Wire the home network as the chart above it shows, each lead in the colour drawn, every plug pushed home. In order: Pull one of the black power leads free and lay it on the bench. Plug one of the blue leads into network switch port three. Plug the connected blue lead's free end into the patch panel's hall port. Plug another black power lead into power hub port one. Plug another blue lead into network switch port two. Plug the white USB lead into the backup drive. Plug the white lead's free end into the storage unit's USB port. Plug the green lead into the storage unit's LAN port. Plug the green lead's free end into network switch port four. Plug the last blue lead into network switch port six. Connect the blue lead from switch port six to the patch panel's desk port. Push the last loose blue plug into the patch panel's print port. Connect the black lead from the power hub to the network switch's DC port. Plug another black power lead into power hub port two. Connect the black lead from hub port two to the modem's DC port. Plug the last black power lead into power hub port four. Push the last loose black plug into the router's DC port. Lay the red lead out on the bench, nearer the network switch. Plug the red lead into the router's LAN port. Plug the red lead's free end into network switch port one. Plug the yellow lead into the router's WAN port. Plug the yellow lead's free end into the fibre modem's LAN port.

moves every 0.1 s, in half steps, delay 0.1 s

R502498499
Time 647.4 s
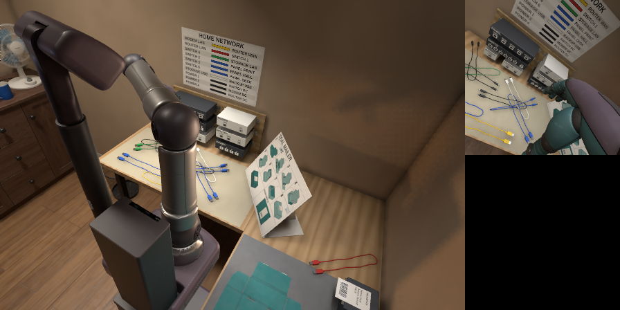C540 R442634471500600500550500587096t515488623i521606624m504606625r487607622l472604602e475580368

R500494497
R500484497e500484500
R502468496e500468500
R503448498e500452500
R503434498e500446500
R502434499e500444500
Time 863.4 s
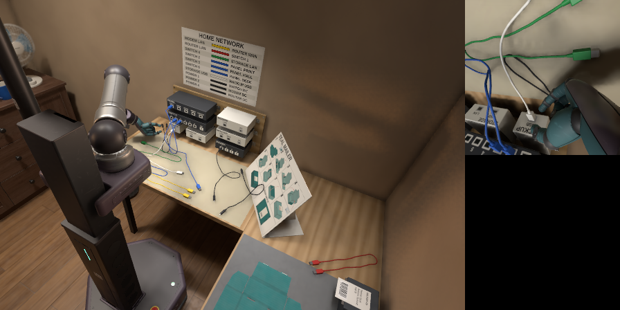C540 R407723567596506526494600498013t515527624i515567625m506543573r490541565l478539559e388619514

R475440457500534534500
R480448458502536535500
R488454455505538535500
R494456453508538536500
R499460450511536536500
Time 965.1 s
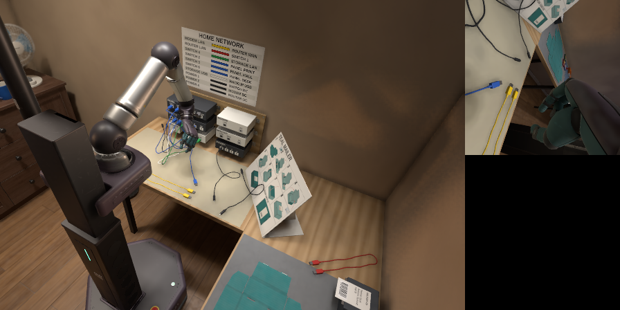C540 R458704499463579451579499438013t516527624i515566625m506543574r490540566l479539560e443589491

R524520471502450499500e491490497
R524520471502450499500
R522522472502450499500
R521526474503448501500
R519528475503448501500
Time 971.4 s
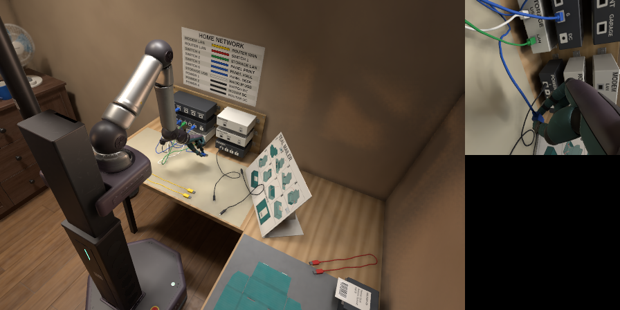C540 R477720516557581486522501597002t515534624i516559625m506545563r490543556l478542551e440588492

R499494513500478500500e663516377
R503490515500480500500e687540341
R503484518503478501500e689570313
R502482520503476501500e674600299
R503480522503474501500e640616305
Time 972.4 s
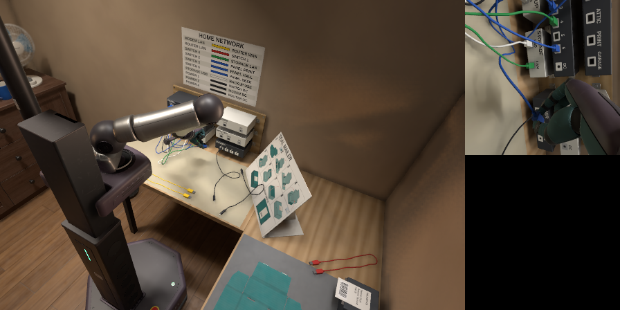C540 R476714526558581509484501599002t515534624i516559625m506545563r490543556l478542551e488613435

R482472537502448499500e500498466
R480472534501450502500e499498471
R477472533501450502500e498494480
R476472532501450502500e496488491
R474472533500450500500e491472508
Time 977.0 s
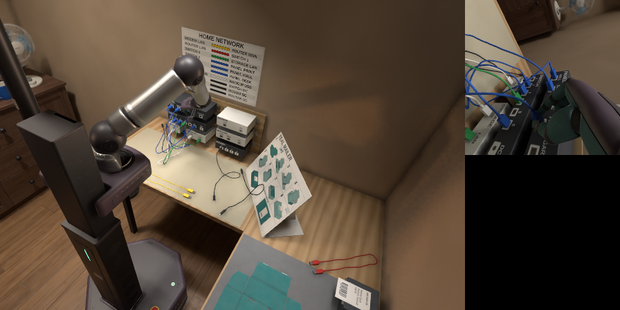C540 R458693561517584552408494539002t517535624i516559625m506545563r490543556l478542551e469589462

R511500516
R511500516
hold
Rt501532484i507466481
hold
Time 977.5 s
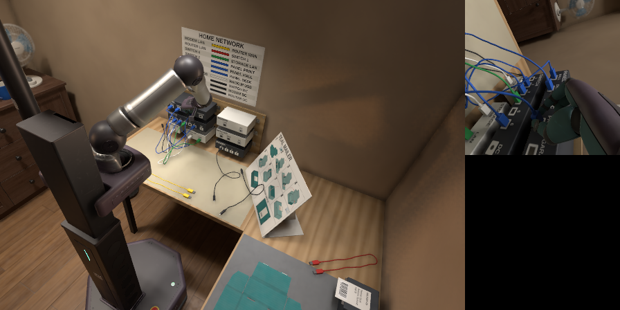C540 R458692562516584552408494538001t518536624i516559625m506545563r490543556l478542551e469589463

hold
R504500502t500517494i503481493
R501498497t501500500i500499500
R499498496t500498500i500502500
Rt500496500i499503500
Rt499493500i500505499m500500502r500499502l500499501
Rt498494500i499505499m500499505r500497503l501497503
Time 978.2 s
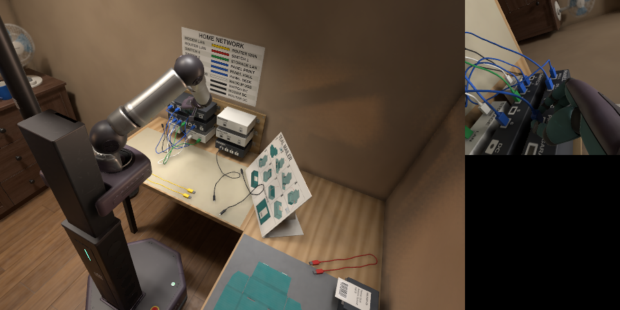C540 R459692562517583552408495538007t518532624i516564626m506545563r490543556l478542551e469589463

Ri500503500m500499504r500498506l501498505
R497496495t498499500i499500500m500499507r500499504
R494486487r500500503l500500502
R490472475m500500505r500500502l500500502
R484452460r500500502
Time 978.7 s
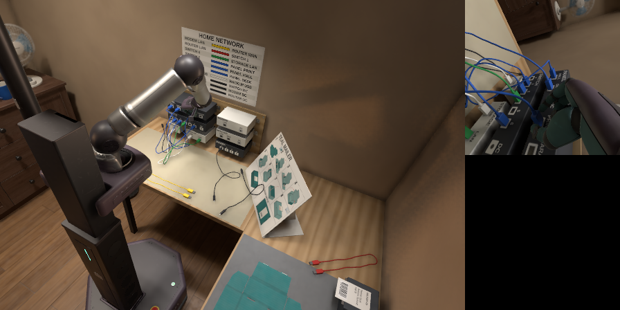C540 R458691561517583552408495538013t516527624i515567625m507543572r490540562l479539556e468587461

R481438448r500500502l500500502e472446449
R476434444r500500502e467442445
R478442447m500500501r500500502l500500502e467448450
R482460464r500500502e476464468
Rl501500501e487482485
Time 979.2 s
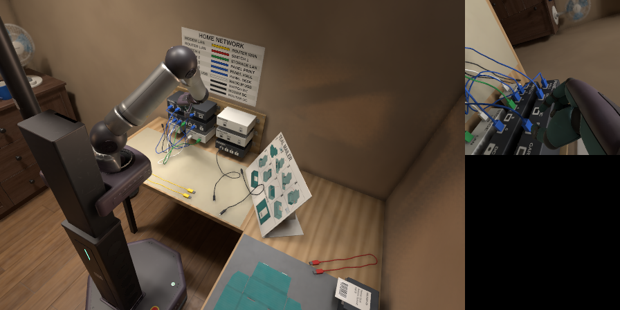C540 R454679550517583553408495539012t515527624i515567625m507543574r490540566l478539559e462577451

hold
hold
hold
Rt500499501i500502501
Rt499491502i499511502
Rt499477502i499525501
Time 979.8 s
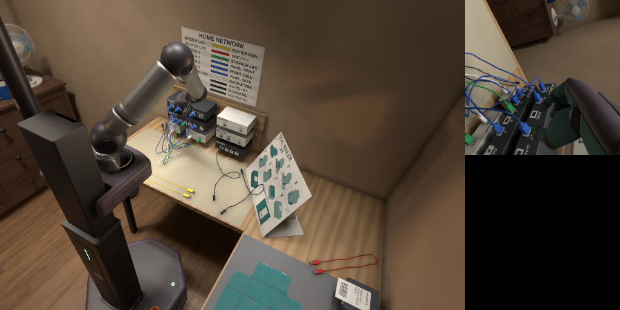C540 R453679550517583552408495538014t515526624i515569626m507543574r490540566l479539559e462576450

Rt500467499i500532498
Rt500470497i501526496
hold
Rt500493498i501505499
hold
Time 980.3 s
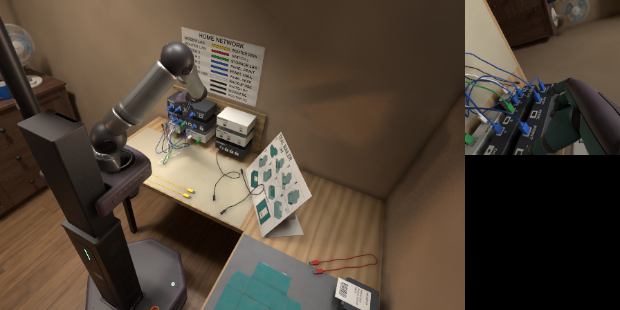C540 R453679550517583552408495538070t515489623i515605624m507543574r490540566l479539559e462576450

hold
hold
R511512478498498501500t501515501i500489501
R525528456494496502500t501517499i500489502
R542548427485492506500t500515496i500487499
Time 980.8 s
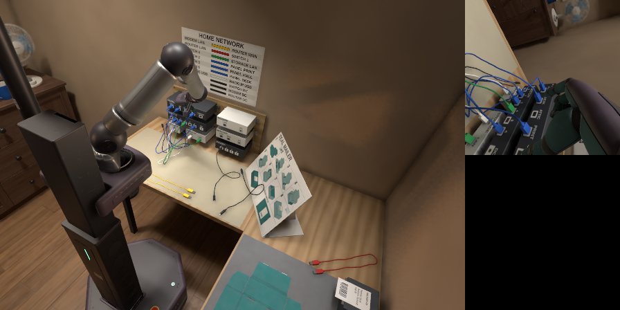C540 R455680548516584552407495537054t516501624i515596625m507543574r490540566l479539559e463576450

R552562410474488508500t500511489i500487490
R559570398465484510500t501511485i500487486e503514529
R561574395461480510500t501511487i501490485e495516552
R561574392458478510500t501512493i501490492e489520571
R560574393458478510500t500509497i501490496e487528587
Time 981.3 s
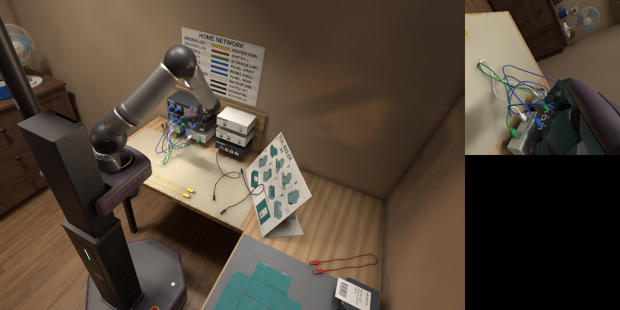C540 R466695527506594534404496528025t517519607i516576609m507543574r490540566l479539559e463579455

R561574392459478507500t501510499i501489499e487538594
R562574393457478505500t500499500i501498499e491550599
R562574393456478504500t500505498i501494497m500500498r500500498l500500498e490562602
R561574395456478504500t500500501i500497500m500501500r499500500l500500501e491576603
R560574393457478501500t500502500r500500501l500500501e489588603
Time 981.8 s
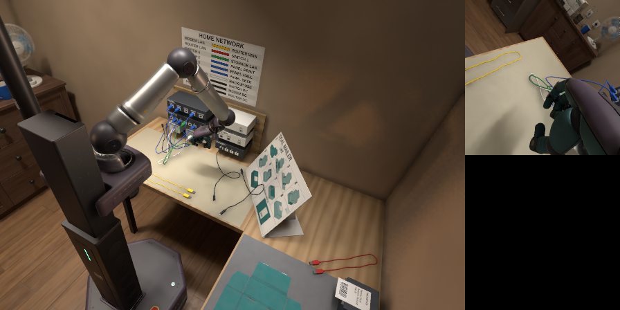C540 R478710505498600505401497514011t517528606i518565606m507543573r490540565l479539559e462589474

R560574393457478501500i500500501r500500501l500500501e487602601
R560576393457478498500t501508497i501493497m500500499r500500498l500500498e487616597
R561576395457478498500t501502500i500500501m499500500r500500499l501500500e488628588
R557580397459480497500t501504499i501496499m500500499r500500499l500500499e492636573
R553584405462480497500t500497502i500503502m500500501r500500501l500500501e499640554
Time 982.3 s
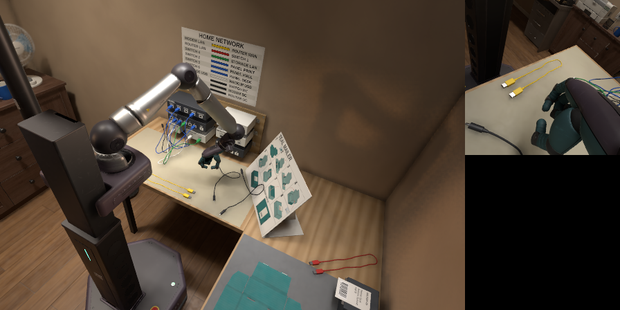C540 R491726482499597476400499500007t518531605i518562607m506544573r490540565l479539559e460612493

R540590428471486496500i499503501
R526588453481490496500i499503501
R511564478t500499500
R502536489
R499512496
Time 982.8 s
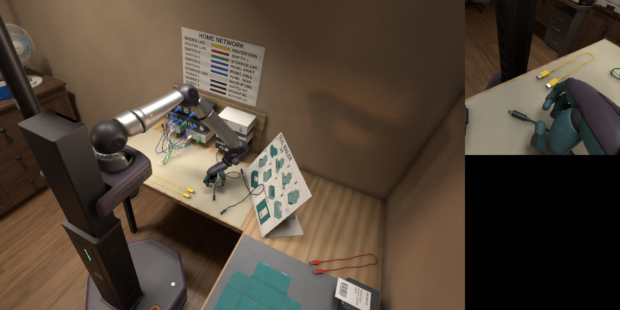C540 R496741472502593462400500493010t518529606i518565608m506544574r490540566l479539560e462632496

hold
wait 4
R498498501
hold
hold
R500506478e498508501
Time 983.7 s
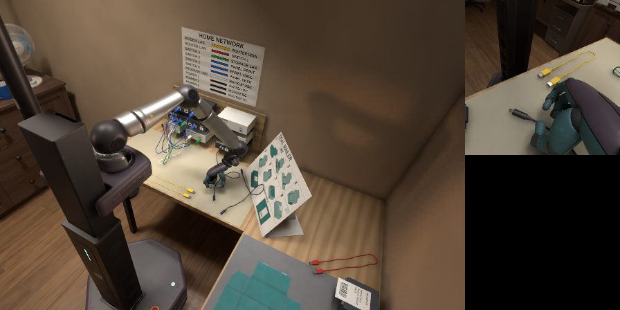C540 R496741472503593462400500493010t518529606i518565608m506544574r490540566l479539560e461632497

R500516458e499522503
R500528447500502500500e504532499
R500536451
R499538467
R499536481
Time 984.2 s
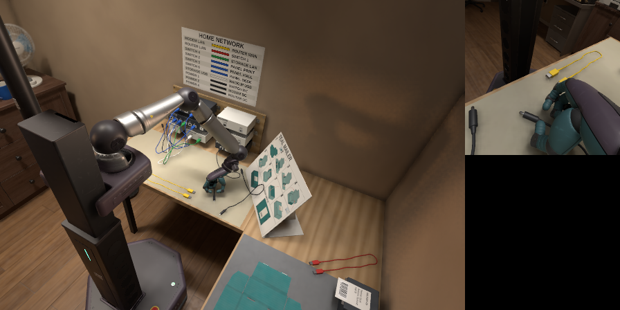C540 R496746465502593462400500494010t518529606i518565608m506544574r490540566l479539560e463637496

R498524494
hold
hold
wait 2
Rt500505500i501495500
hold
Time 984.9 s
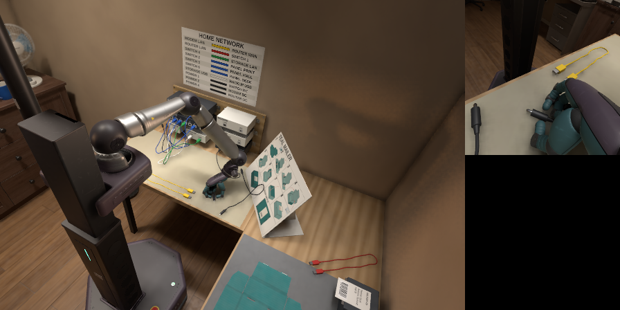C540 R496750463502593462400500494010t518529606i518564608m506544574r490540566l479539560e463639496

Ri501495500
Rt500502500i500495500
Ri500495500
Rt500498500i500499500
Rt500500498i500498498m500500499r500500499l500500499
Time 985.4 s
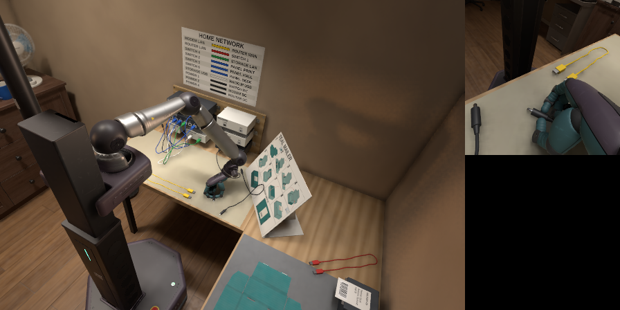C540 R496750463502593462400500494002t518534607i518557608m506544574r490540566l479539560e463639496

Rt501504497i501497497m500500497r500500497l501500497
Rt501505497i501495497
Ri501496498m500500497r500500497l501501497
Rt500505498i501495498m500500497r500500497
Rt500505499m500500497r500500497l500500498
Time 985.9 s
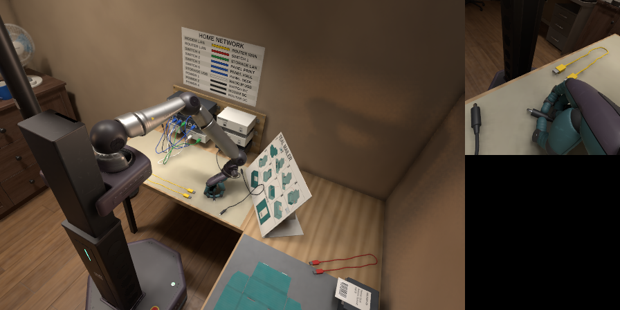C540 R496750463502593462400500494000t518535605i519556607m507544571r490540562l479540556e463639496

Ri501494498m500500497r500500497l500500498
Rt500505498m500500497l500500498
Rm500500497r500501497l500501498
hold
R500494500t501508497i501492496m500501497l500501498
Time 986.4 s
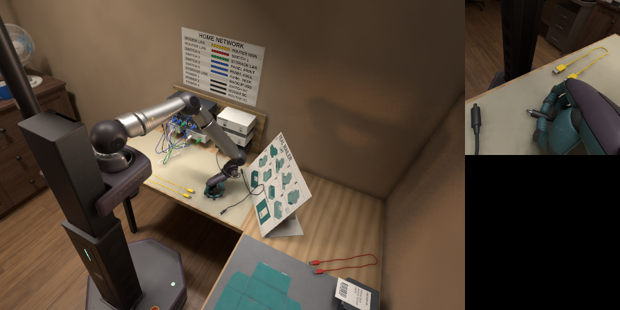C540 R496750463502593462400500494000t518535606i519556608m507544566r490540558l479540553e463639496

R500472500502504499500t502513494i502487493m500501498r500502499l500501499
R500444500502512499500t502517491i503484490
R498428504501524497500
R494430512501538497500t502518490i503483489r499501499
R492444520499546496500m500500499l500500499
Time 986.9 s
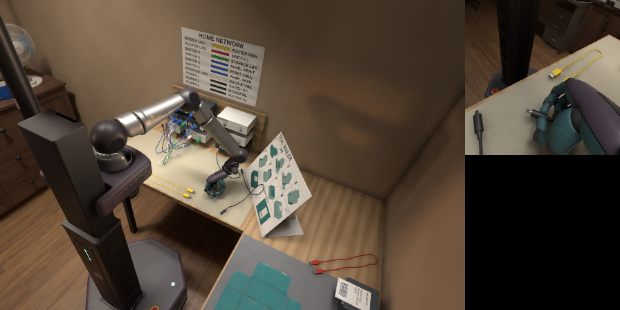C540 R496741464500593463400501502000t517535606i519556608m507545563r490542557l478542552e463631495

R489456527499550496500
R489468530498550497500
R486474532498552497500
R487478534498552497500
R485480535499552496500
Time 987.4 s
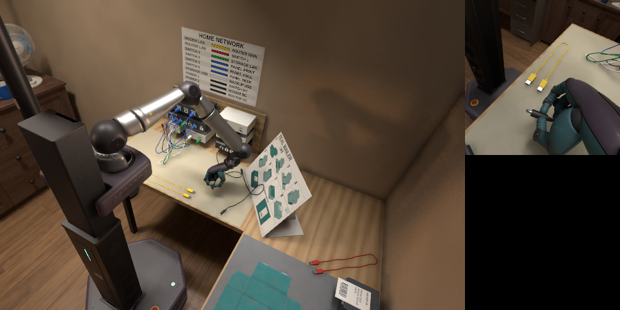C540 R494734470490592463407504536000t518535606i519556609m507545563r490543556l478542551e464625493

R485482535499550496500
R483486536499550496500
R485486537498550497500
R485488537498550497500e497470492
R485488537498550497500
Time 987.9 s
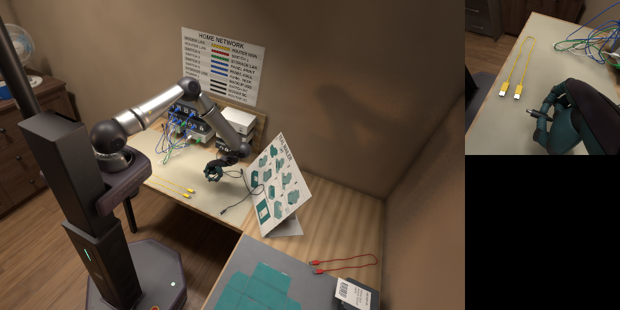C540 R491731477480592467425507566000t518535606i519556609m507545563r490543556l478542551e464620492

R485488537498552497500
R483488536498552497500
R482488537496552498500
R482488537496550498500
R485486537496550498500
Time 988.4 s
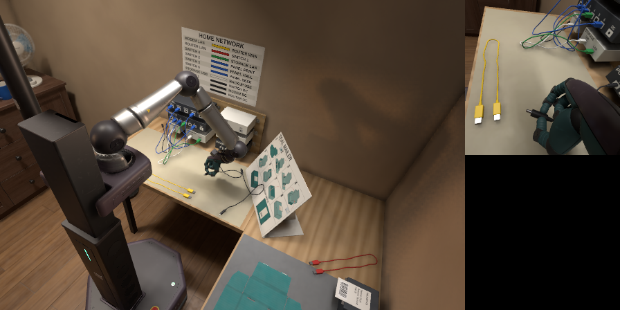C540 R487728485471592474454511588000t518535606i519556609m507545563r490543556l478542551e461613492

R483488536496550498500
R483488536496550498500
R483488536497550499500
R483488536497552499500
R483488536496552501500
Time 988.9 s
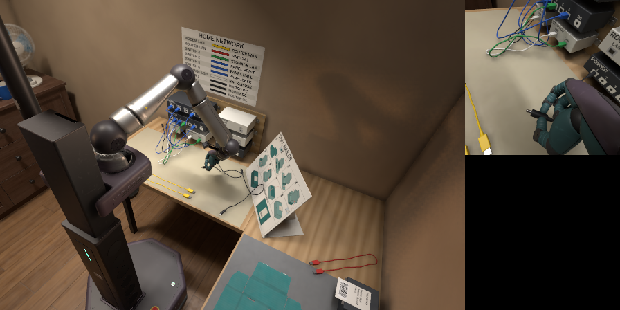C540 R483726494464592484491514599000t518535606i519556609m507545563r490543556l478542551e457607493

R483488536496550501500
R483488536496550501500
R483488536496550501500
R483488536496550501500
R483486536496550501500
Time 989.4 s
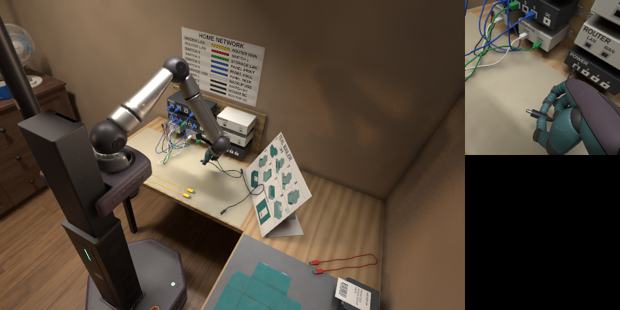C540 R480724502459591493523517596000t518535606i519556609m507545563r490543556l478542551e450601494

R482488534496550501500
R481488535496552501500t503517490i504483487
R481488535497552502500
R482486537497550502500
R483488536497550502500
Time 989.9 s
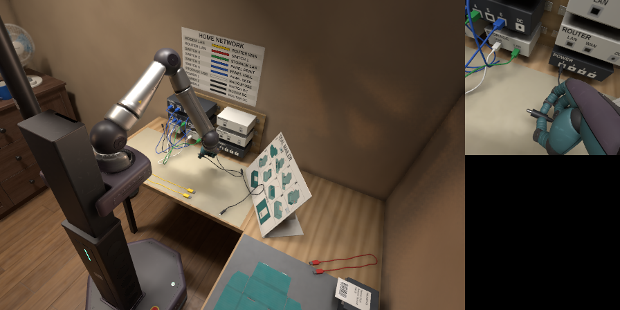C540 R477722510458591506555520581000t518535606i518556609m507545563r490543556l478542551e442594495

R482488537497550502500
R481488535497552502500
R481486535498550504500e449476507
R482488534496550505500e449478507
R482488537498550504500
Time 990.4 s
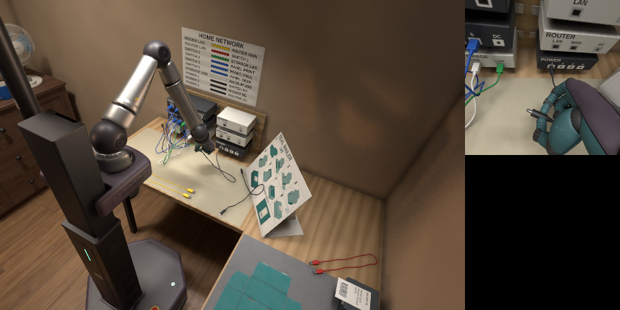C540 R473719518460590518579523557000t518535606i518556609m507545563r490543556l478542551e432589496

R482488537498550504500
R481488535498552504500
R481488535498552504500
R482490537499550506500
R485490537501550504500
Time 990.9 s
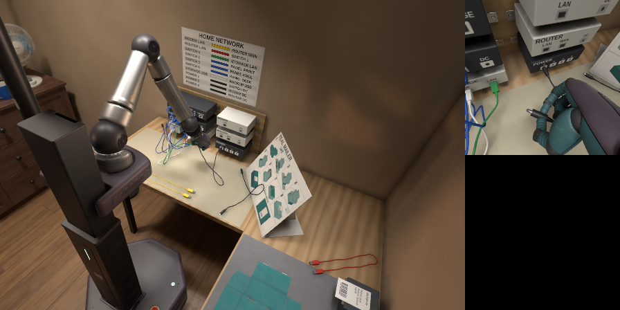C540 R470717526466589530593527524000t518535606i518556609m507545563r490543556l478542551e423585496

R485490537501550504500
R485490537499550506500
R486492539499550506500
R487492541501550504500
R489494544501552504500
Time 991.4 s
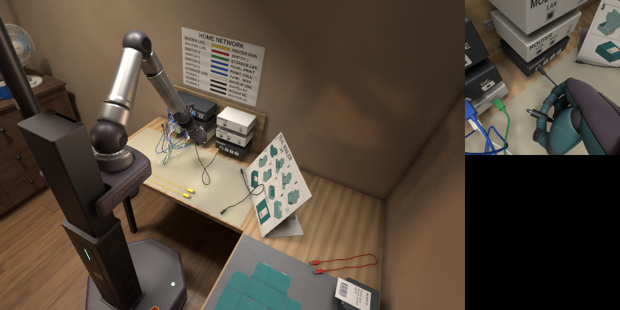C540 R467715535476588540595530491000t518535606i518556609m507545563r490543556l478542551e417584497

R489498551501552504500
R493502561501548504500
R499508569501538504500e499528523
R505512570501524502500e510532522
R505510550501512502500e514524517
